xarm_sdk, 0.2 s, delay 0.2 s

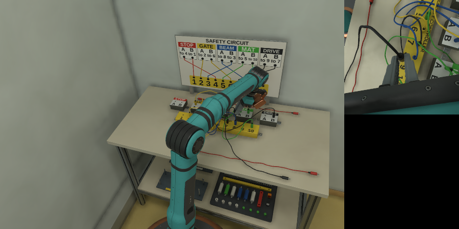R 651 -120 169, -20 38 -90, 88 48 1, 13. Base. Camera -440 -353 1150, 66 38 -66, 39 -91 -14
arm.set_servo_cartesian([651.4, -120.3, 169.2, 179.5, -25.7, 118.6])
arm.set_gripper_position(97)
base.move(0.0, 0.0, 0.0)

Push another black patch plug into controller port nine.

arm.set_servo_cartesian([681.6, -164.8, 123.4, 180.1, -39.3, 91.1])
arm.set_gripper_position(0)
base.move(0.1, 0.1, 0.0)
